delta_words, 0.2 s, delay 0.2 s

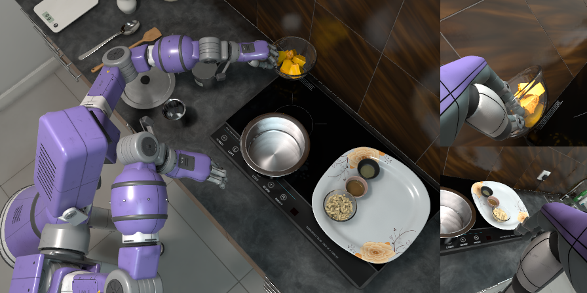R -141 1122 389, 0 100 0, 100 0 -6, 96, tips 15 -12 123, 21 106 124, 4 106 125, -13 107 122. L 60 1365 842, 52 85 6, -85 52 -11, 0, tips 16 -39 123, 21 -53 126, 5 -51 125, -12 -55 121. Camera 1534, -7 92 38, 100 8 0

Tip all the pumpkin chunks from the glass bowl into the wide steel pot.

R left 1 L up 2 tipright 1 open 1t502470485i498522490m500508497r500504498
